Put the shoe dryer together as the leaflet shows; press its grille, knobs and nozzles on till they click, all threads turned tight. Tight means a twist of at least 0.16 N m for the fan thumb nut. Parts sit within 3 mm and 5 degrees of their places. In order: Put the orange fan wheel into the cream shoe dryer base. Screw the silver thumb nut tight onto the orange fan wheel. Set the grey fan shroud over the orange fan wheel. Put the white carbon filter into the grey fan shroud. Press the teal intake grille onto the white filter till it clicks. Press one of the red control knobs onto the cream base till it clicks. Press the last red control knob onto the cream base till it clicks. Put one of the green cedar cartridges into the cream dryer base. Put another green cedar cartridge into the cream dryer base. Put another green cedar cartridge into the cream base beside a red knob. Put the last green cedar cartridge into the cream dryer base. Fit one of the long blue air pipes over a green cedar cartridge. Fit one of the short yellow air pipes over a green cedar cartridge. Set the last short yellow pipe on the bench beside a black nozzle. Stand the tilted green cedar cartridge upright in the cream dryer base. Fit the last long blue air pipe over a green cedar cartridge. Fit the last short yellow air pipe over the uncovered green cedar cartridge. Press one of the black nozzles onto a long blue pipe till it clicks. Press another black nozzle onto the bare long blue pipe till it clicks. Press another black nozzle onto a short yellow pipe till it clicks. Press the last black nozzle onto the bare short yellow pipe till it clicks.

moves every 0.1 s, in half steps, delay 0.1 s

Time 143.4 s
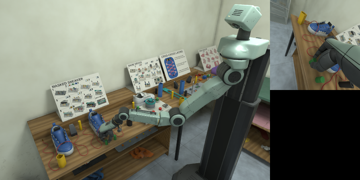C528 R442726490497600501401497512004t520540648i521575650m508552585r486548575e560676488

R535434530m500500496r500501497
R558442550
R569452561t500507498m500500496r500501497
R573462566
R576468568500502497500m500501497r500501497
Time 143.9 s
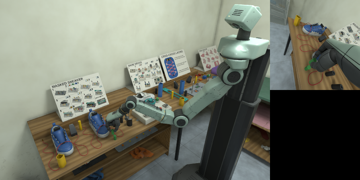C528 R455710501496600501401496512004t520540648i521574650m508552579r486550570e568682492

R576470568
R576472568
R578478570m500501499r500501499
R580484571
R580490571
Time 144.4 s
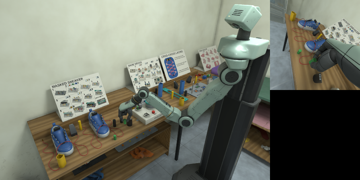C528 R477703520496600501401496513005t519540648i521574650m508554576r486551568e580689499

R581494569
R581498569
R580500571
R581502572
R581502572
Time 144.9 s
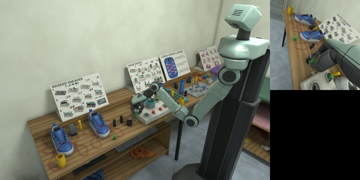C528 R499702539496600500401496513005t519540648i521574650m508554576r486551568e592693504

R576504568
R561512555
R543518539
R523520519
R508518506
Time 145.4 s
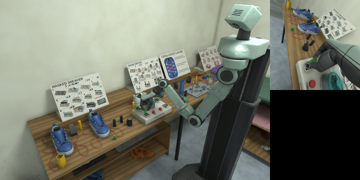C528 R515705554497600500401497513005t519540648i521574650m508554576r486551568e602696508

R502510501
R500504500
hold
hold
R500500500
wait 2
R503512500500502503500
